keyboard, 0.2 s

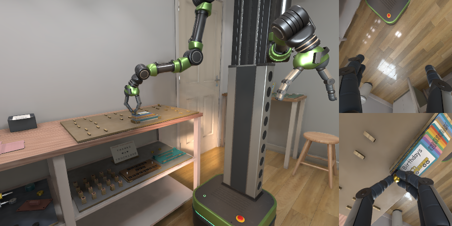R -226 207 1022, 0 100 0, 100 0 -10, 5, tips 0 -12 145, 12 10 146, -12 11 146. L 441 82 557, 0 100 0, 97 0 -25, 126, tips 0 75 145, 12 -74 147, -12 -74 147. Base. Camera 295, -1 22 98, 100 3 0

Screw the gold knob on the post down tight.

R> e22 x5
